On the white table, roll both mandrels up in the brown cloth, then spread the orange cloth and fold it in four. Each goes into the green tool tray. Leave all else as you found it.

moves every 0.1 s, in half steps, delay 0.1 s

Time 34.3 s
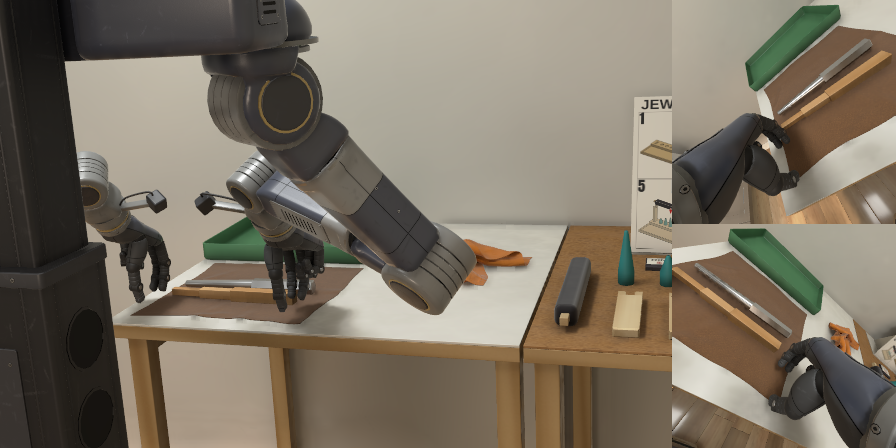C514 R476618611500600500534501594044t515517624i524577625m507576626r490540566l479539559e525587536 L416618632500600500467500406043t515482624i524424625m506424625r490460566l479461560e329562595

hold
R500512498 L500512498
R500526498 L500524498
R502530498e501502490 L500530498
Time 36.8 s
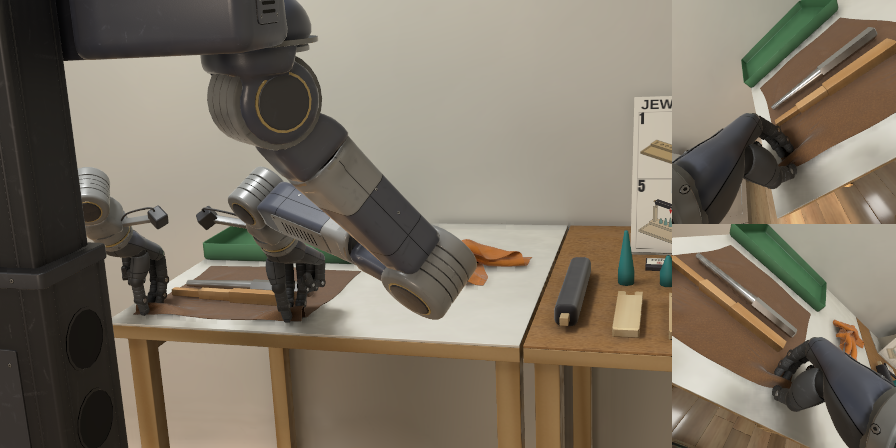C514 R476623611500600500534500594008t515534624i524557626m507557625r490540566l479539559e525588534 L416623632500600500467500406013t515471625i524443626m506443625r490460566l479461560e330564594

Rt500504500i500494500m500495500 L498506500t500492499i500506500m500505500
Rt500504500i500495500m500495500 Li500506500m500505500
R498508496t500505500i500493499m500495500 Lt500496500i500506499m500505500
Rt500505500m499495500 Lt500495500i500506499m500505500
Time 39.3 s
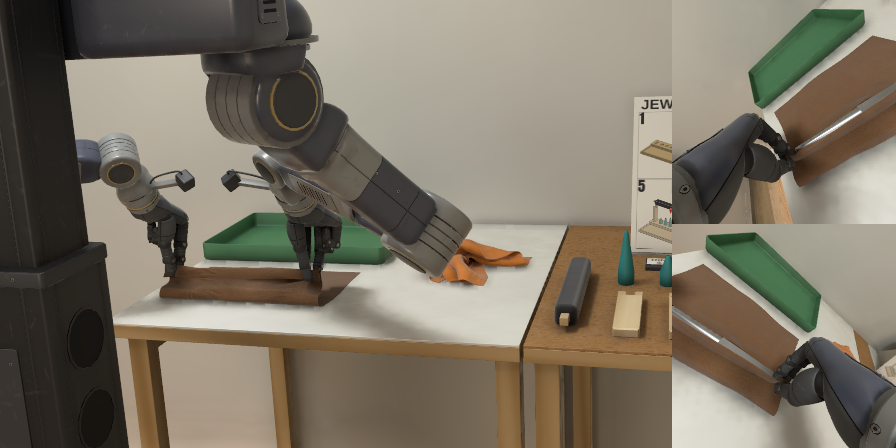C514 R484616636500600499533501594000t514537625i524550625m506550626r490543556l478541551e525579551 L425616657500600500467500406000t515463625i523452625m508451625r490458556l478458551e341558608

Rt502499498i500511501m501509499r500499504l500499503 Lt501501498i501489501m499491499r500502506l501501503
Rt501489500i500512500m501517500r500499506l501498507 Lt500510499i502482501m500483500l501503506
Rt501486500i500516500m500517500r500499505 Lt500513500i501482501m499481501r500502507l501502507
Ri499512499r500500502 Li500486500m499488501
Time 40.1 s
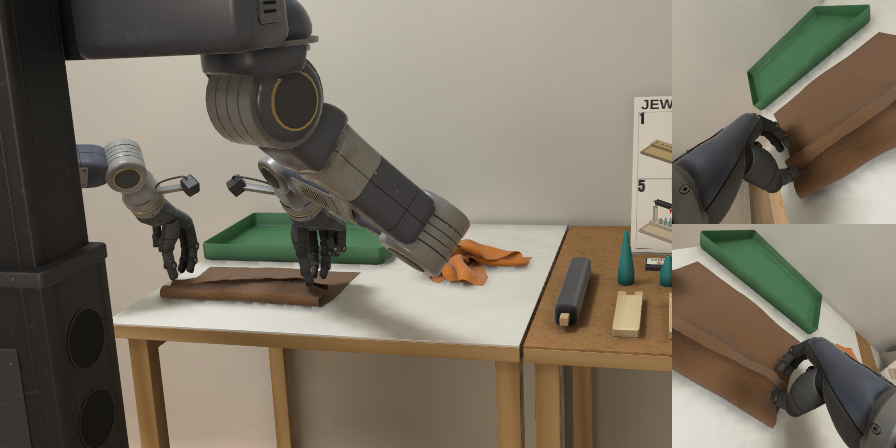C514 R485617637500600499533501594029t515525624i523569626m506569625r490541564l478539559e525579551 L425617658500600500467500406028t515475624i524432625m506431625r490460566l479461559e341559608

hold
Rr500499501
Rr500499501
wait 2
R500470504 L502468502
R505444512t500495500i500504500m500505500e508470528 L505442512t500505500i500495500m500496500
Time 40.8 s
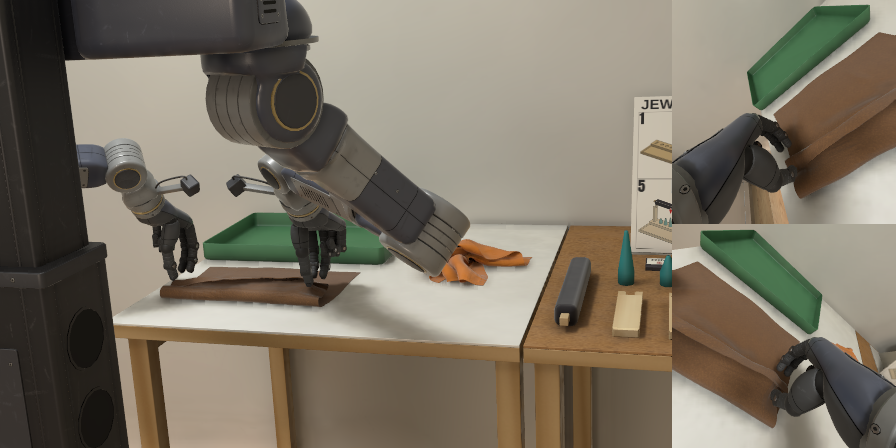C514 R485612638500600500533500594029t515525624i523569626m506568625r490540566l479539560e525578552 L426612658500600500467500406029t515475624i524432625m506431625r490460566l478461559e341558608

R516448535t500492500i500508500m500508500e507462538 L515448537t500508500i500492500m500492500
R526470562e499464542 L527470564m500493500
R536490586e489464547 L536488586
R539502594e481466549 L539502596
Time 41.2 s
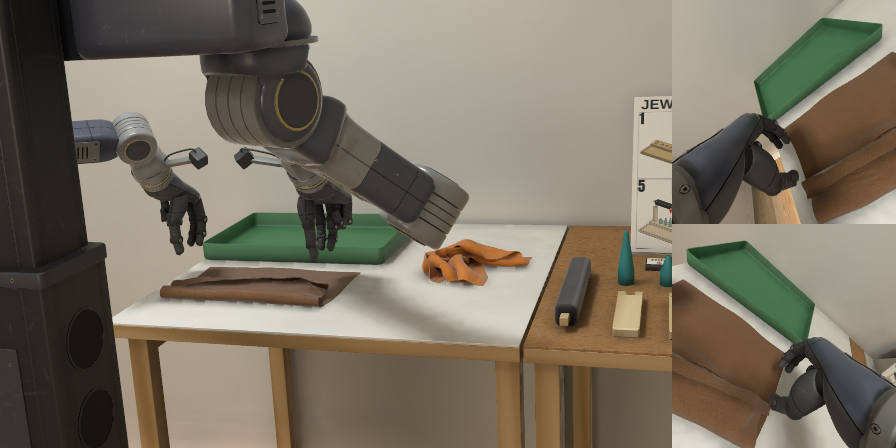C514 R490607650500600499533501594043t515518624i523576626m506576625r490540566l479539560e525570561 L431607671500600500467500406043t515482624i524424625m506424626r490460566l478461559e349552615

R534516580502502500500e477476542 L532518582
R526530560e476488530 L524528562
R516544535e479500515 L515542537
R509550515 L507550518
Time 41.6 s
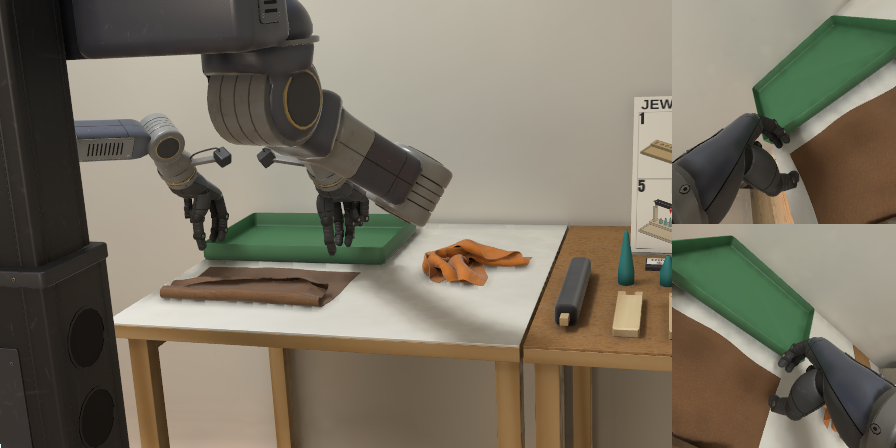C514 R496615665500600499534501594044t515517624i523577626m506576625r490540566l479539560e521567567 L437614686500600500467499406044t515483624i524424625m506424626r490460566l478461559e360553620

R504534504 L500534504
hold
L500500496
hold
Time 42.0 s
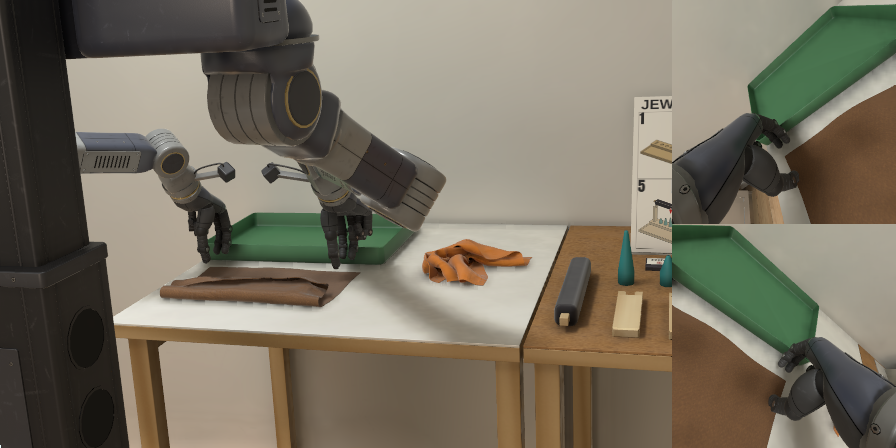C514 R496618665500600500534500594044t515517624i523577626m506576625r490540566l479539560e520568567 L437617686500600500467500406044t515483624i524424625m506424626r490460566l478461559e361555619

R500500498
R500500498
hold
R498500496
hold
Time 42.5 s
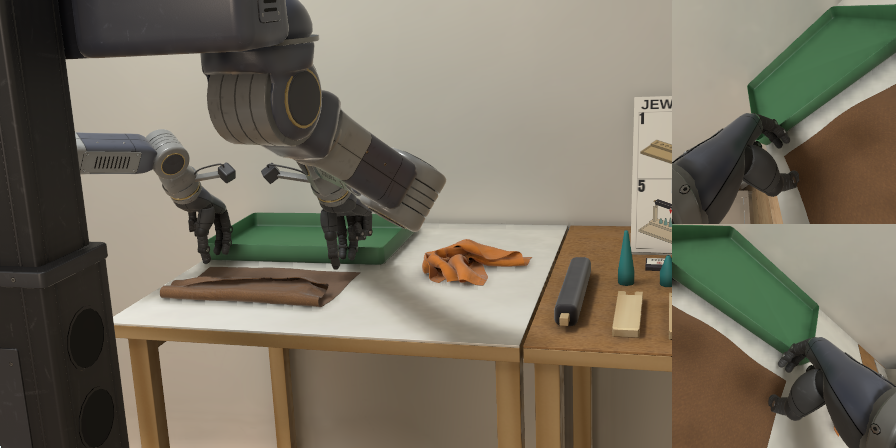C514 R496618665500600500534500594044t515517624i523577626m506576625r490540566l479539560e520569567 L437618686500600500467500406044t515483624i524424625m506424626r490460566l478461559e361555619

hold
hold
R500510500 L500510498
R502522500 L500524498
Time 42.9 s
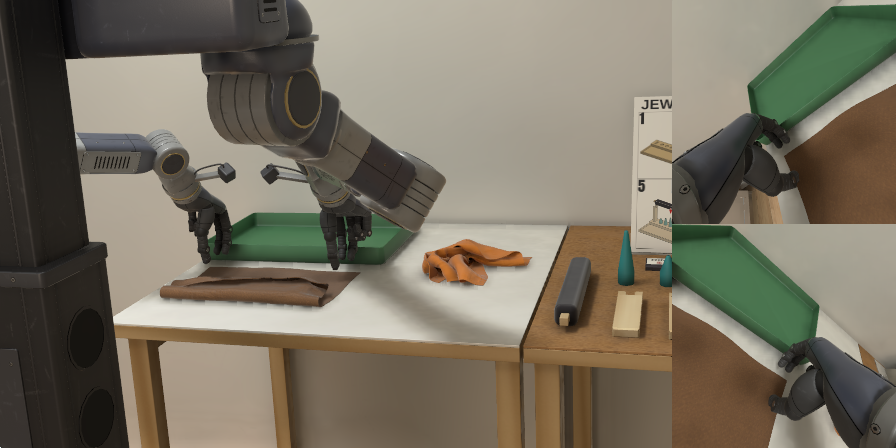C514 R496620665500600500534500594044t515517624i523577626m506576625r490540566l479539560e519569567 L437619686500600500467500406044t515483624i524424625m506424626r490460566l478461559e361556619

R502528498 L500530498
R500524498 L500526498
R500514498 L500516498
hold
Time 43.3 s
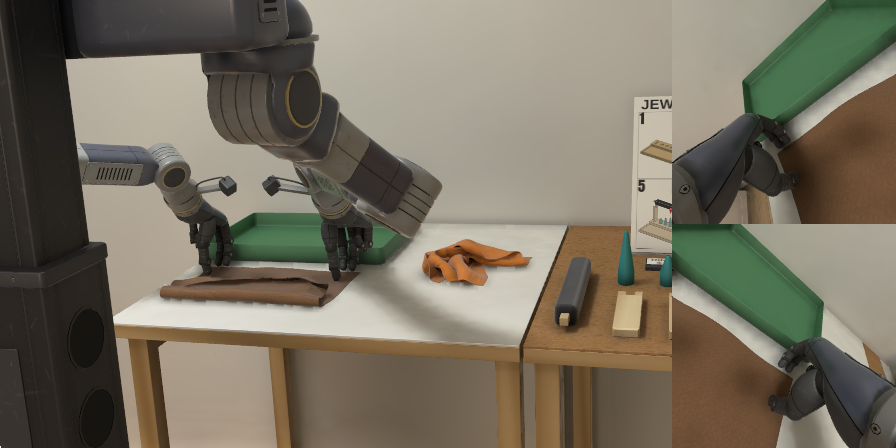C514 R496623665500600500534500594044t515517624i523576625m506576625r490540566l479539560e518570567 L437623686500600500467500406044t515483624i524424625m506424625r490460566l478461559e363558618

hold
hold
Rt500505500i500495500m500495500 L500506496t501495500i500505500m500505500
R500506494 L498506494
R497506490i500495500m500495500 L497506492m500505500
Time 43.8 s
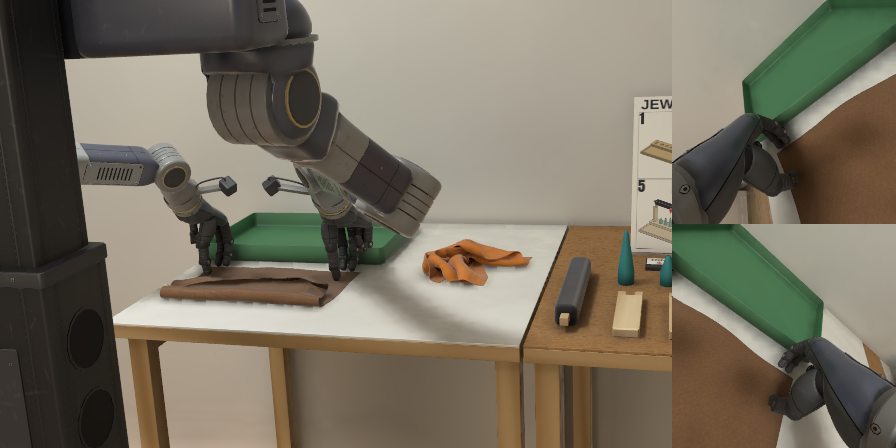C514 R496623665500600500533500594039t515519624i523574626m506572625r490540566l479539560e518571567 L437623686500600500467500406039t514481624i524428625m506427625r490460566l478461559e363558618

R497506490t500504500i500495500m500495500 L497506492t501496500i500504500m500505500
R497506492t500503501i500495500m500495500 L497506492t501496500i500504500m500505500
R497508490i500494500m500495500 L495506492i500504500m500505500
R497508490t500503500i500494500m500495500 L495506490t501497500i500504500m500505500
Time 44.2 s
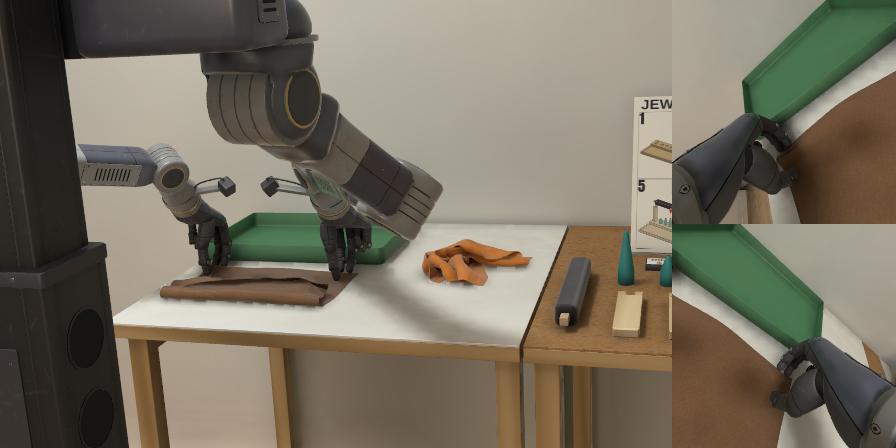C514 R496623664500600500534500594028t515525624i523568626m506567625r490540566l479539560e519571566 L436623685500600500467500406030t514477624i524432625m506433625r490460566l478461559e361559618

R499510490t500504500i500494500m500495500 L497506490t501497501i500504500m500505500
R499510490t500503500i500494500m500495500 L497508490t500498501i500505500m500505500
R497508488t500503500i500493499m500495500 L497508490t500497501i500505500m500505500
R497508488t500503500i500493499m500495500 L495508490t501497500i500505500m500505500
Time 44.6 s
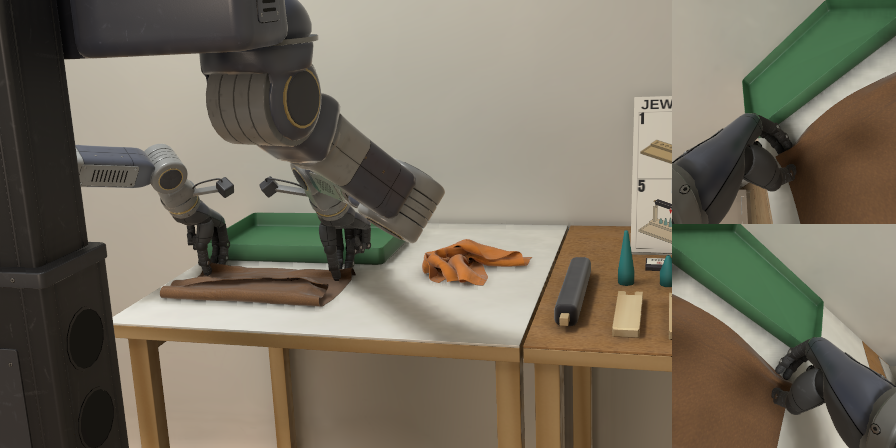C514 R495623662500600500534500594017t515530624i524562626m506561625r490540566l479539560e519572565 L436623683500600500467500406018t514471624i524437625m506439625r490460566l478461559e360559617

R497508490t500503501i500494500m500495500 L495508490t501497500i500505500m500505500
R499508490i500496500m500495500 L495508490t501497500i500505500m500505500
R499510488t500502501i500495500m500495500 L497508490i500506500m500505500
R499510490t500503500i500494500m500495500 L497510490t500497501i500506500m500505500
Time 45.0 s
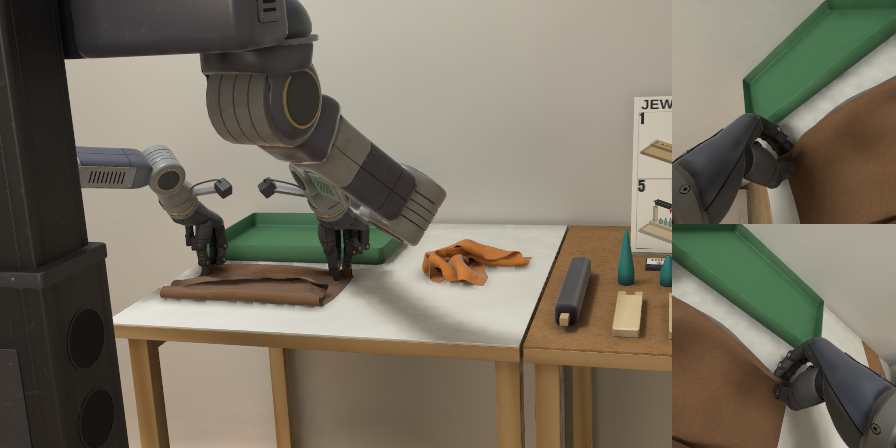C514 R495623661500600500533500594004t515536624i524555625m506554625r490540566l479539560e519573564 L435623682500600501467501406009t515467624i524442626m506445625r490460566l478461559e359560617

Rt500503501i500495500m500495500 Lt500497501i499506500m500505500
Rt500503500i500494499m500495500 L498510494t500496500i499507499m500505499
Rt500505500i500494498m500494499 Lt500495500i499508499m500505500
Rt500506499m500495499 Lt500495500i500507499m500504500
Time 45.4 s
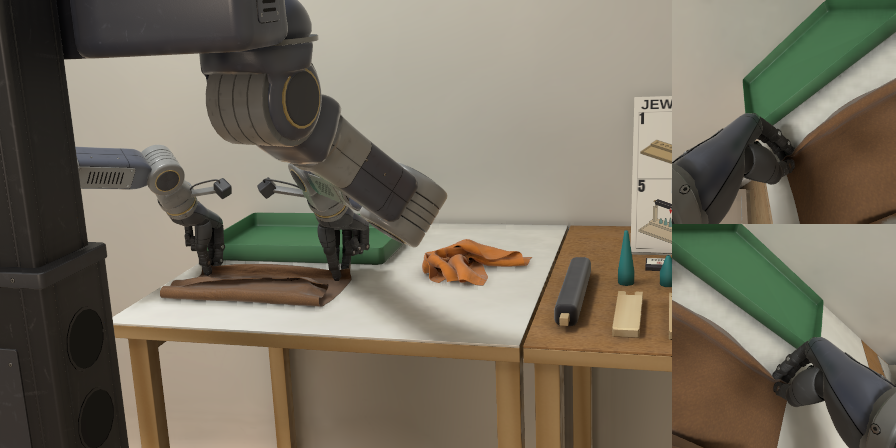C514 R495623661500600501534499594000t515537625i525551626m507551626r490540566l479539560e519573564 L435623682500600501467501406000t515464625i524449626m506450626r490460566l478461559e359560616

Rt500505498i498497499m499496498 Lt500498500i500504499m500502499
Rt501513496i497493498m499493496r500500498l500500498 Lt501491497i499505498m499505497r500500499
Rt502519493i496490496m498490494r500500497l501500497 L498510496t501484494i497507497m499509495r500500497l501500498
Rt502520493i496489496 Lt502479493i497509497m499512495
